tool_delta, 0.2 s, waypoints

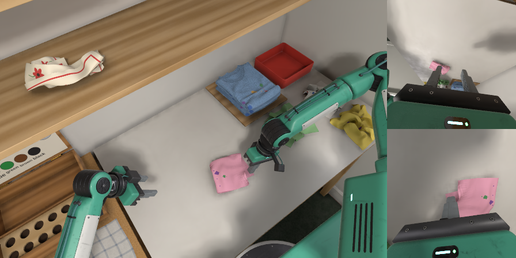R 156 912 454, -28 95 -14, -86 -31 -40, 0. L -194 777 341, 47 82 32, -57 1 82, 50. Base. Camera 938, -5 81 58, 100 7 0

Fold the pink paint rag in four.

R500499509500500500500 L501500500500500500500 B500500500
